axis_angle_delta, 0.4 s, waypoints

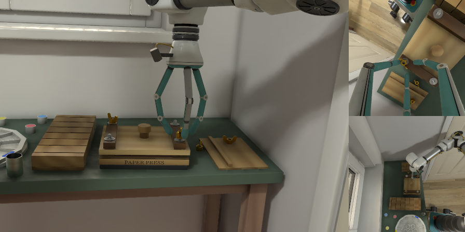R 389 -384 80, -16 -2 -99, 97 19 -16, 44, tips 0 -29 199, 24 14 200, -24 14 199. Base. Camera -451 -381 380, 95 2 -30, 4 -100 5

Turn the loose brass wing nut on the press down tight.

position: 0.7 2.8 0.0; rotation: -0.42 0.90 0.07 1.1; gripper: 4.4; thumb: 0.0 -0.1 0.0; index: 0.0 0.0 0.0; middle: 0.0 0.0 0.0
base: 0.0 0.0 0.0
